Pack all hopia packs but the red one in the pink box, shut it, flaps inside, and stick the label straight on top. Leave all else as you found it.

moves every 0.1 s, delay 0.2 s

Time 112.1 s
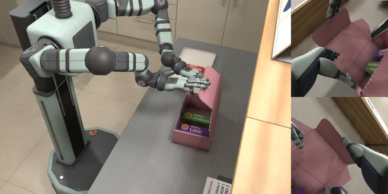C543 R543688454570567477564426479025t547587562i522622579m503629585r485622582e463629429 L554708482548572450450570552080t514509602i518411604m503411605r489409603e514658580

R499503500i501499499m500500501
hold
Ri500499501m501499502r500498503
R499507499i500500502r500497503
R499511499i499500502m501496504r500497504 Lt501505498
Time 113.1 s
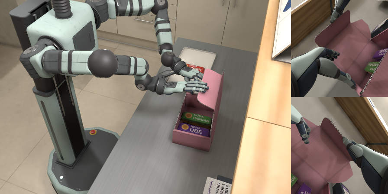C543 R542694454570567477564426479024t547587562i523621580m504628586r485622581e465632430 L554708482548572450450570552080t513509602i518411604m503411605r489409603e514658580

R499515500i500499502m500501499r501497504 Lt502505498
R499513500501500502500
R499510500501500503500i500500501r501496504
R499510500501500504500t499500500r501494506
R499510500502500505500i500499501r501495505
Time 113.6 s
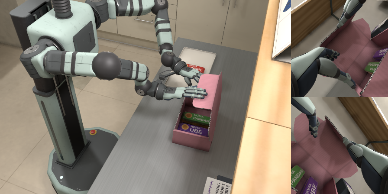C543 R542701455570568477565427479025t547587562i523621581m504628586r485622582e466635432 L554708482548572450450569552080t513509602i518411604m503411605r489409603e514658580

Ri500497503r500497503 Lt502506498
Rt501500500i499496504
Rt501500500i499500500m499499502
R499503499i500501499
R500503499m500498502
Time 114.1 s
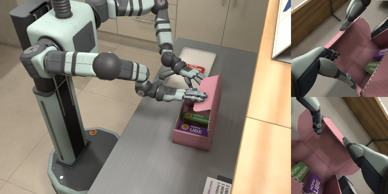C543 R542704455567571478567429477025t546587562i522619583m504630584r485621583e467636432 L554708482548572450450569552080t513508602i518411604m503411605r489409603e514658580

R503502498i500500499m500499501r501498502
R506502497i500497502r501498502
R507503497501500503500i500497502m500497503
R507504497i500500499m500497504
R506505497501500504500i500500498m500497504
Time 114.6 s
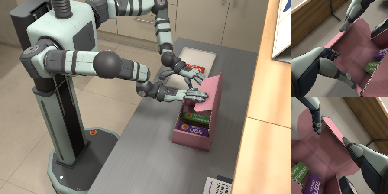C543 R543704454567571478567429478026t547587562i522620582m504631584r485622582e467635433 L554708482548572450450569552080t513508602i518411604m503411606r489409603e514658580

R505506498501500504500i500501497
R503507498502500504500i501500497m500496505
R502507498502500504500m500495506
R502506498501500504500i501498499
R501504499501500504500i500500499m499493508
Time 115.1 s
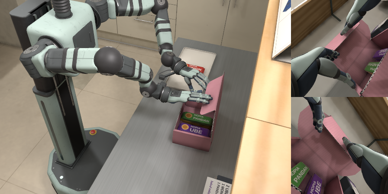C543 R546705453565573479569432477026t547587562i522621582m504632582r486621582e468633436 L554708482548572450450569552080t513508602i518411604m503411605r489409603e514658580

R500503499i500500501
R500503499501500503500i499501501m500492508r500499502
Ri499500502
Rm500492508r499500500
Ri500501500m500494507
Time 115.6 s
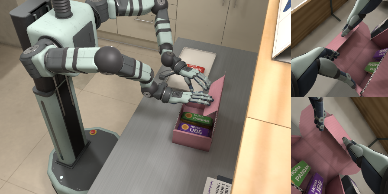C543 R547707453562575479572434476026t547587562i523620581m503631583r486621583e468633436 L554708482548572450450569552080t514509602i518411604m503411605r489409603e514658580

Rm500493507r499501498
Rr500501498
R500503499i500499500
Rm501494507
R497501500
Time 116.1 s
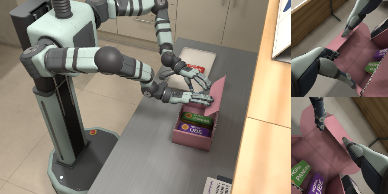C543 R547707453562576479572435476026t547587562i522621581m503630584r485621582e468633436 L554708482548572450450569552080t513509602i518411604m503411605r489409603e514658580

R495496501
R493490501m501492508
R491486502
R492482502m501494506 L497502500
R493479501m500495505 L497497502
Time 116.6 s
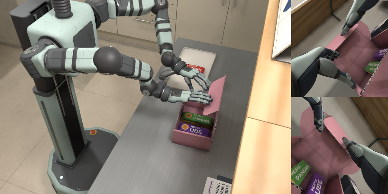C543 R545705454562576479572435476024t547587562i522620581m504627587r485621582e467632435 L554708482548572450450569552080t514509602i518411604m503411605r489409603e514658580

R494479500m500497503 L497491509
R493479499m500498502 L499486517t501503499
R490474498500499500500m500504497 L502486527t498498502
R488471494500498500500m500507494 L506487534
R488478485500496499500m500506493 L510487528t498497502
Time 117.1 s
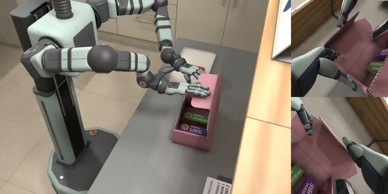C543 R542694454561577479573436476021t547587562i522620581m504621593r485621582e463627431 L554705486548572450450569552080t515514600i518411604m503411605r489409603e513655585

R489490476500493499500 L513487518500499500500
R490496471500492498500m500502497 L515487511500497500500
R490498471501492498500m500502497e480478496 L517486505500497500500
R490498473501492498500e485487495 L518485501500497500500e501495498
R491497474500491498500e487499487 L518485500500497500500
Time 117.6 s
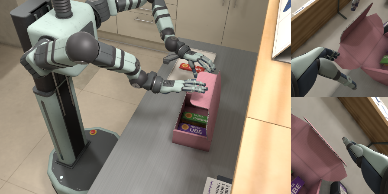C543 R536685445564575485574434483023t547587562i522620581m504627589r485621582e450612424 L560698499549572451449570551080t513511603i518411604m503411605r489409603e507650596

R495500468500490498500e490510479 L517486500500497500500
R501502460500489497500e494518476 L515486499500497499500
R509505457500489497500 L509491498
R517508458500490498500 L503496499501499500500
R518508466500492499500
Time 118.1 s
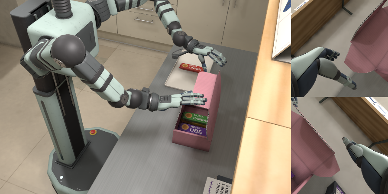C543 R534685427568574496573432496023t547587562i522620581m504627589r485621582e443612416 L571690499552572453447570548080t513511603i518411604m503411605r489409603e508647595

R513506476501494499500
R507503487501497499500
R502500495500499499500
hold
L499499501
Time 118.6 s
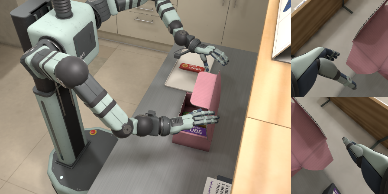C543 R542689411569572506572431506023t547587562i522620581m504627589r485621582e445624410 L572690499552572454446569548080t513511603i518411604m503411605r489409603e508646594

hold
hold
hold
R500500501 L499500500
hold
R499499501
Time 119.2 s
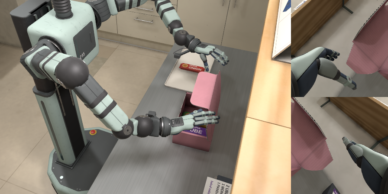C543 R542689411569572506572431506023t547587562i522620581m504627589r485621582e445624410 L572690499552572454446569548080t513511603i518411604m503411605r489409603e508646594

L499499501
hold
Rt501500500i500500501m500501498
Rt511491505i499496505m500497502r500500501
Rt519468520i498488512m499487509r501494506
Rt508443534i496476519m499475513r502487512
Rt478426538i497476517m499472512r504476517
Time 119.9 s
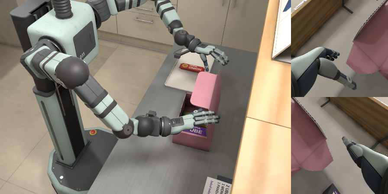C543 R542689411569572506572431506024t549586563i522620582m504625590r485622582e445624410 L572690499552572454446569548080t513511603i518411604m503411605r489409603e508646594

Rt450429524i498482511m500477506r503475514
Rt457457510i499492504r502482509
Rt473476499i499494502r501491504
Rt490490497
R501499499t495494498 L502499499
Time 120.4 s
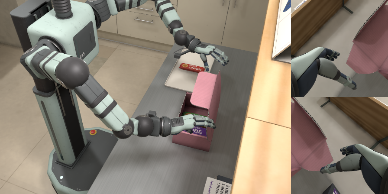C543 R542689411569572506572430506080t524500606i518592603m503591605r489593601e445624410 L572690499552572454446569548080t513511603i518411604m503411605r489409603e508646594

R510499495r500499500 L510499498
R520498492 L519498496
R528497491 L527497491
R531495493500501500500 L530495488
R528494498 L524493485499499500500
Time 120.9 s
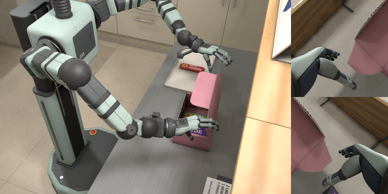C543 R549689408569572506572431506080t513489603i517585605m503590605r489590602e449628411 L578689498552572454446569548080t513511603i518411604m503411605r489409603e511646589

R521493503 L514493485
R512495506 L505495488
R505497507 L499497492
L498499496
hold
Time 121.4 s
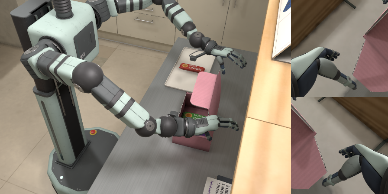C543 R561687408569572506572431505080t513489603i517585605m503590605r489590602e454632415 L588687491552572454446570547080t513511603i518411604m503411605r489409603e514645581

hold
hold
R498499501
hold
L498498501
hold
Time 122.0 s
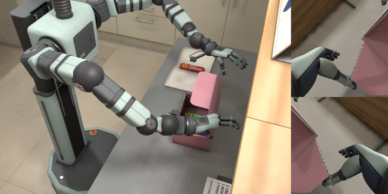C543 R561687409569572505572430505080t513489603i517586605m503590605r489590602e455631415 L588687490552572454446570547080t513511603i518411604m503411605r489409603e514645580

hold
hold
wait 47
R499499501
R500500504500499500500 L496500497
R500502507 L493500495
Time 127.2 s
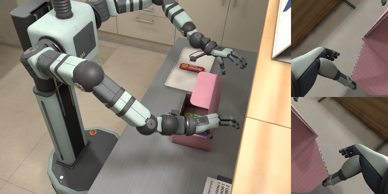C543 R561687409569572505572430505080t513489603i517588605m503590605r489590602e455631415 L588687490552572454446570547080t513511603i518411604m503411605r489409603e514645580

R494503508 L488501497
R487503509 L484502501e499505505
R483502511 L481503501
R483502513 L479503499
R486502515 L480502495
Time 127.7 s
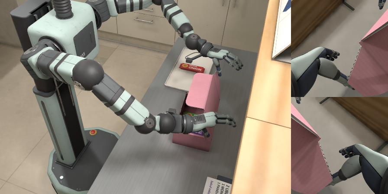C543 R558688414569572506572431506080t513489603i517588605m503590605r489590602e454629416 L581688489552572454446570547080t513510603i518411604m503411605r489409603e513646582

R489502517500500499500 L481502492500500499500
R491501518500500497500 L482501489498500498500
R492500519501500496500 L482500488497500497500
R494499518501500496500 L485500488497500497500
R496499516500500497500 L488500489498500497500t501501500
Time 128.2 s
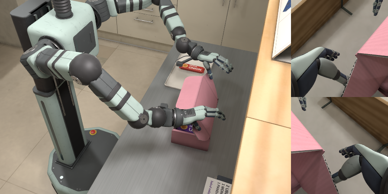C543 R552689423572569506569428505080t513490603i517588605m503590605r489590602e453626417 L572689484555569453448572545080t512510603i518411604m503411605r489409603e514647581

R499500515500500498500 L490499488
R500500513 L493499488t501502499
R500500508 L495499493
Rt500499499 L497499498
hold
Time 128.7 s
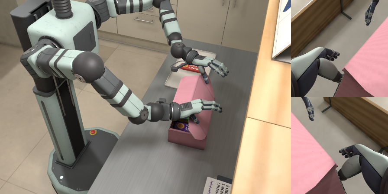C543 R552689430574567506567426505080t512490603i517588605m503590605r489590602e455626419 L568689478556567451450574544080t513510603i518411604m503411605r489409603e515648577

Rt500500501 Lt501502499
hold
hold
Lt500502500
R498498500
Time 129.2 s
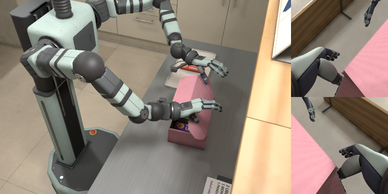C543 R552689430574567506567426505080t513489603i517588605m503590605r489590602e455626419 L567689478556567451450574544080t514510603i518411604m503411605r489409603e515648577

Lt500501500
Rt500499500 Lt500499500
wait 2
Lt500500499
Lt501500500
Lt500499500
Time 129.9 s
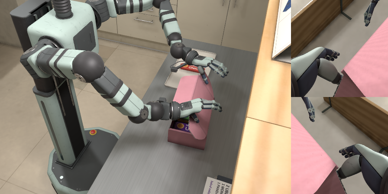C543 R552689430574567506567426505080t513489603i517588605m503590605r489590602e455625419 L567689478556567451450574544080t513509603i518411604m503411605r489409603e515648577

Lt500499501
Lt500498501
hold
Lt500502500
Lt500503499
Lt500503499
R499500499t500501500i500498500m500498500r500498500 L500499501t500495501i500502501m500501500r500502500
R501499495t500504501i500495500m500495500r500495500 L504499503t500493501i500505501m500505500r500505500
R504498490500499500500i500496500m500495500 L509498507500499500500
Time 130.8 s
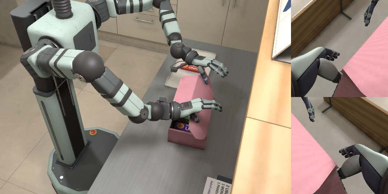C543 R552689430574567506567426505080t512490603i517587605m503590605r489590602e455625419 L567689478556567451450574544080t513509603i518411604m503411605r489410603e515648577

R508497483t500506500i500499499m500495500r500496500 L515497511i500505500m500504500r500504500
R510497479t500505500m500495500r500496500 L518496514500499500500i500503500m500504500r500504500e498503505
R509497476i500503498r500496500 L520497516500498499500t500497500m500501500r500504500
R507498475500502499500t500502500i500507498m500499500 L519498519499496499500t500491501i500504501m500502500
R501500473500506497500t500506501i500504499m500498500 L515499522498493498500t500501500i500501500m500502500
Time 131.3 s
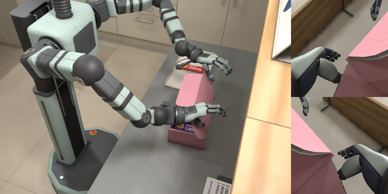C543 R556688424574567507567426506071t513497604i517579607m503583605r489584602e455628417 L574688483557567452449574543072t513502605i517418605m503416605r489416603e514647579

R495502472500510496500t500500501i501506498m500499500 L511502526498490497500
R492504476500513496500t500499500i501501499 L506504524498487497500
R492505483500515496500i500501499 L502505518498485497500
R492507491499517496500 L498507512498483496500
R492508497499517497500i500503498 L495508506499483496500
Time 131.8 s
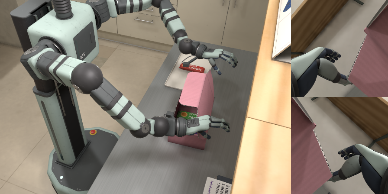C543 R556689409577564496563423497069t513499605i518581607m503581605r489581602e453632414 L583689495566563460446577533069t513501605i518420605m503419605r489418603e513650583

R493506500500514498500 L494508503499486498500
R495504500500511498500t500501500i500506498 L495505502499490499500e504510486
Rt500506501i500505499m500498500 L497502502500494499500
R498500501t500510501i500502499m500497500
Rt500511501i500499500m500496500
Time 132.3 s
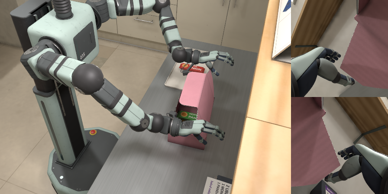C543 R553693405576559475556419481069t513499604i517579607m503581605r489581602e454633414 L582693499577559478443581516070t513502605i518420605m503419605r489418603e515654576

Rt500495499i500500499m500501500
R498498501i500500499 L497499500
R494496505500501500500t500491499m500503500e497500497 L492497499
R489494509 L488496497500499500500
R492496509500501500500 L490496496
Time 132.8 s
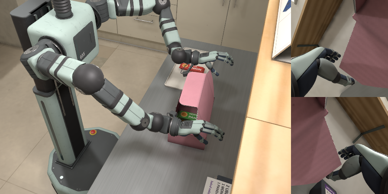C543 R553693406576559474556419481065t513502605i517581606m503579605r489581602e454633414 L582693500578559480443581515070t513502605i518420605m503419605r489418603e515654575

R498498507 L493498494
R501500506 L496500495
R501500505 L497501496
R500499504 L496500497
R500498503 L494500498
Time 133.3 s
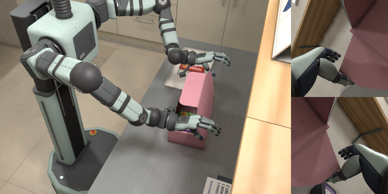C543 R551692410576559472556419480070t512498604i517581605m503580605r489581602e453631414 L578692497578559480443581515070t513502605i518420605m503419605r489418603e516653572

R500498503 L493501498500500501500
Rt503499500 L492502498
L491503499500500502500t504500500
Rt505499500 L489503499
R500499502 L488503499500500502500t506501500
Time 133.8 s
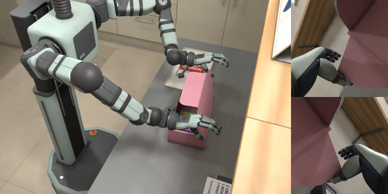C543 R551691410576559472556419480070t510498604i517581605m503580605r489581602e454631414 L575693497578560481442580515069t509502604i518420605m503419605r489418603e516653572

R500499501t506500501 L488502497500500502500
R500499501 L488502497500500502500t507502500
R500499501t506501501 L488502496500500502500
Lt508501500
hold
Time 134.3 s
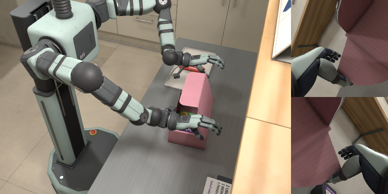C543 R552691410576559472556419480071t511497605i517581605m503580605r489581602e454632414 L571695497575563481439578516069t509502604i518420605m503419605r489418603e516652571

Rt505500500 Lt508500501
Lt508500501
Rt505500500 L497500498t508499501
R500499502501500501500 L493500496
R501498501 L489501494500500501500
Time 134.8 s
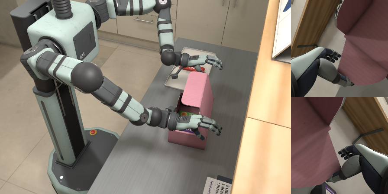C543 R552691410576559472556419480070t512498605i517581605m503580605r489581602e454632414 L569695496575564481438577516071t512503604i518420605m503419605r489418603e516651571

R501498501 L487502492500500502500t507499500
R501498501t505499499 L487502491500500502500
L488501490500500502500t506498500
R500499501 L489501489500499503500t504499500
R500499501 L490500488
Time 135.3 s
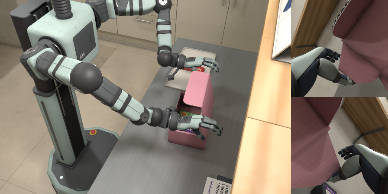C543 R552691409575560473557420480070t513498605i517581605m503580605r489581602e453632414 L565696494573566482436575517070t515503605i518420605m503419605r489418603e516650567

R500498501t503499500 L491500488500500502500t502499500
R500499501 L493500489500500502500t501499500
Rt502499501 L494500491500500502500t500499500
Rt501500501 L495499493t499499500
L496500496500500501500
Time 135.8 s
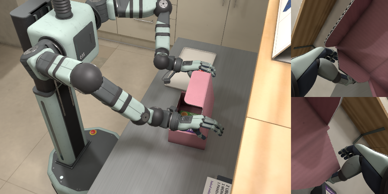C543 R553691409575560473557420480070t515498604i517581605m503580605r489581602e453632414 L560697487570569483433572517069t516502605i518420605m503419605r489418603e517654565

Rt501500500 L497499497t499500500
Rt501500500
hold
Li501500500
Lt500501500
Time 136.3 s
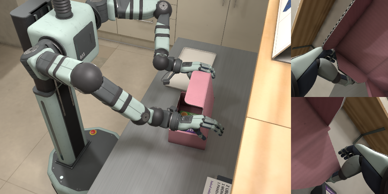C543 R553691409575560473557420480070t513498605i517581605m503580605r489581602e453632414 L560697485569570483432571517069t514501604i517420605m503419605r489418603e517656564

R498499503
R497499505501500501500 Li502499500
R495500506501500502500t503500500
R493500508 L497500499
R491501510501501501500t505500500
R491501511501501502500
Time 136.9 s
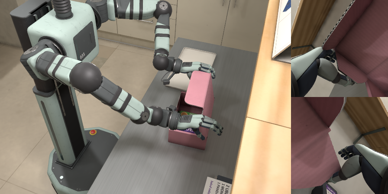C543 R552692410574561473558421480070t511498605i517581605m503580605r489581602e453631414 L560697485569570482432571517070t513502604i517419605m503419605r489418603e517656564

R491501513502500503500t507500500
R491501514502500502500t508500500
R492501515501500502500t508501500 Li502500500
R494501517501501502500t508501500
R495501518502501503500t508502501
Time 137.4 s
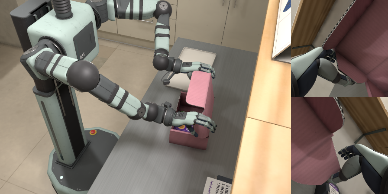C543 R547693415572565474561424479071t510497604i517581605m503580605r489581602e451629413 L560697485569570482432571517070t513502604i517419605m503419605r489418603e517656564

R496501517502500503500 Lt500500501
R499500516502500502500 Li501501500
R500499515501501502500t503502501 Lt500499500
R501499512501501502500t501502500 Lt501500500i500502500
R501500509501500502500t500502500 Lt501494501i499504501m500502500
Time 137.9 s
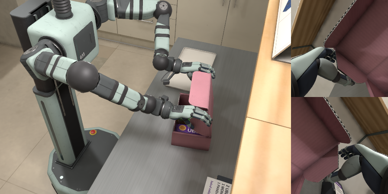C543 R546694424569569476565427477071t516497604i517581605m503580605r489581602e451630413 L559697485569570483432571517071t512503605i518419605m503419605r489418603e517656564

Rt500502500 Lt501489501i499507501m500504500
R499499501t500502500 Lt501489501
Rt499501500
R499499501 Lt501498500i501500500m500499500
Rt499500500 Lt501502500i500498500
